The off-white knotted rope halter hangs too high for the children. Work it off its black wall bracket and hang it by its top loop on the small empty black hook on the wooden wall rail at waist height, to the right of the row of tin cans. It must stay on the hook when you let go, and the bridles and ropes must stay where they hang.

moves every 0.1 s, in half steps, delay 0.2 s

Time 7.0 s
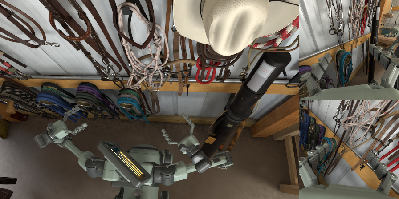C567 R495740313447507585580470552116e567810274 L375740326583507556555476420116e306817307

hold
R498498504501500503500
R496494509502500505500
R492486521505498509500
R487478532507498514500
R481470544509498522500
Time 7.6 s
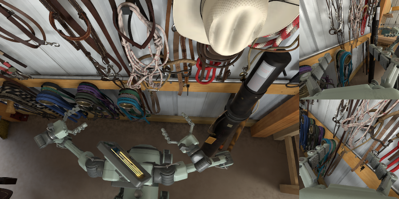C567 R495739315447505585580472552116e567810274 L375740326583507556555476420116e306817307

R476462555514496527500
R475454563515496529500
R474450565516498532500
R476438560516502532500e497476525
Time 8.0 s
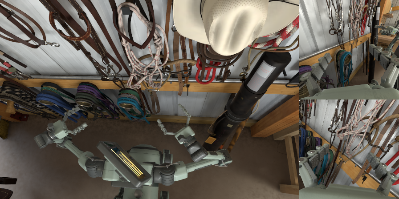C567 R490730328445486583584483552116e566812277 L375740326583507556555476420116e306817307

R478424556515508529500e497452543
R481414544516514523500e479438578
R485412528512518517500e462436604
R491410515507522512500e457418595
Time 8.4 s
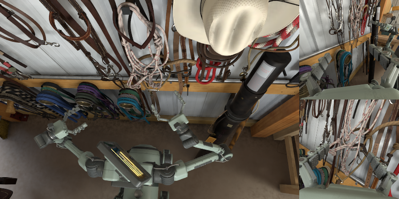C567 R485717339453469583588495548116e565806282 L375740326583507556556476420116e306817307

R496404503506528507500
R498402495505532504500
R500400491504534502500e455374530
R501398489502534501500e455374512
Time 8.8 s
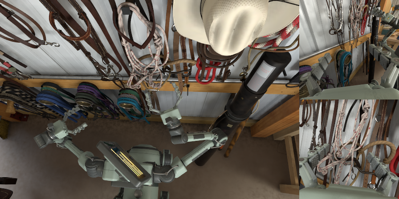C567 R484696342472461588595499530116e557787301 L375740326583507556556476420116e306817307

R502402486502532501500
R502410487502530501500
R502428492502526501500
R501444494502520501500
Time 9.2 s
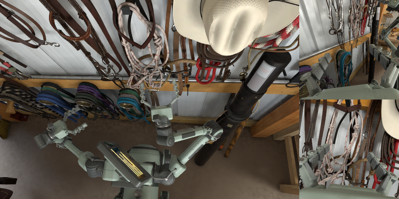C567 R484674340495460592600500506116e546760306 L375740326583507556555476420116e306817307

R502462496502512501500
R501478498503508499500
R501492498
R500498500500500500500
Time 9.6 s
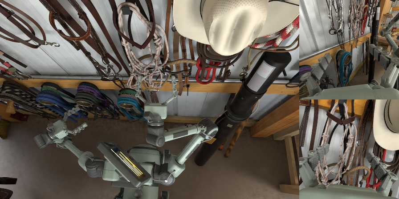C567 R484663339507460591600500492116e537746305 L375740326583507556555476420116e306817307

hold
hold
R499500502500500500488
R500498509
R501496521
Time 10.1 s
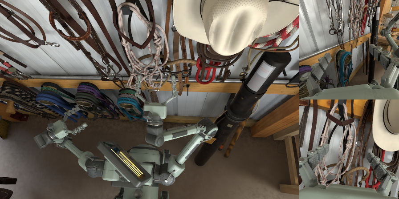C567 R484662339508459591600500491116e537745305 L375740326583507556555476420116e306817307

R501492540
R502486556
R502482567
R502482572
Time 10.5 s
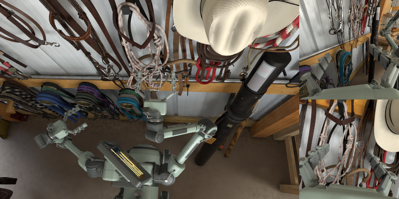C567 R484661344508460591600500491112e536746307 L375740326583507556555476420116e306817307

R502482567
R502482556
R503482546
R504484539500500500490
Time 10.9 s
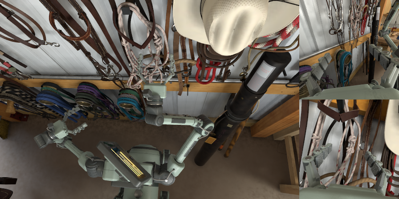C567 R484657359508460591600500491104e533747310 L375740326583507556555476420116e306817307

R503488530
R501490521
hold
hold
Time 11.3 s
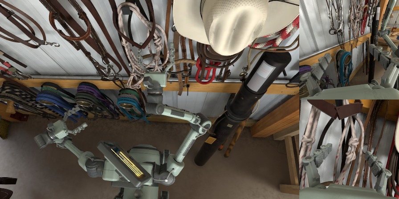C567 R485654368508460591600500491104e530747312 L375740326583507556555476420116e306817307

hold
R500500500500500500475
hold
hold
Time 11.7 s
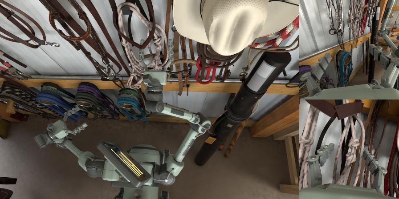C567 R485653369508460591600500491093e529747313 L375740326583507556555476420116e306817307

hold
hold
R502500501
R504500502502500501490
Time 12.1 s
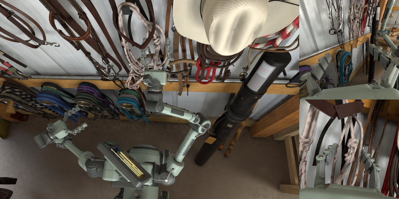C567 R485653369508460591600500491074e529747313 L375740326583507556555476420116e306817307

R499496502
R496492500501500503490
R490484498500500504490
R486476498499500506500
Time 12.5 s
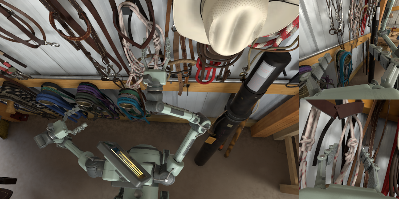C567 R485653369508459591600500491072e529747313 L375740326583507556555476420116e306817307

R486472498501500507490
R486468498503502508490
R489468499502502510490e477468487
R489466499502500510490e487464476
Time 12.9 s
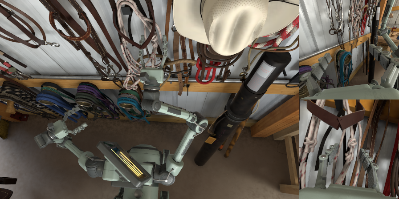C567 R482648369510460591599503490066e523742313 L375740326583507556555476420116e306817307

R489466499503500508490e490466475
R490470498504502506490e489470477
R493474497504502506490e484478486
R492478498504500506500e485486495
